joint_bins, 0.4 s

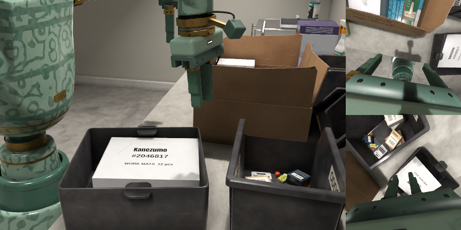R joints 116 29 -112 70 133 -92 84, 621 -218 236, 9 1 -100, -32 -94 -4, 28. L joints 115 28 -92 97 142 -114 107, 485 101 297, 0 0 -100, 0 -100 0, 110. Torso joints 286. Camera 730 -807 458, -25 88 -40, 96 27 -1

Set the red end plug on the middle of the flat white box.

103 77 135 41 133 123 115 38 128 128 128 128 128 128 128 255 128
